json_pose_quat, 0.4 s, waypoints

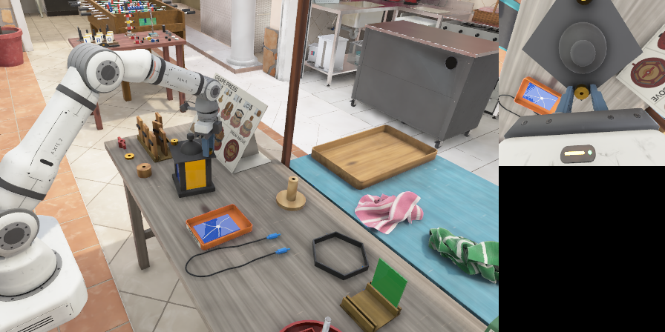R 671 140 171, 0 -1 -100, 82 57 -1, 32. Camera 122 -787 810, 52 66 -55, 80 -60 4
{"arm": {"position": [0.671, 0.140, 0.171], "rotation": [0.002, 0.463, 0.886, -0.005], "gripper": 0.032}}

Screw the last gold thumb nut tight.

{"arm": {"position": [0.671, 0.140, 0.172], "rotation": [0.002, 0.051, 0.999, -0.005]}}
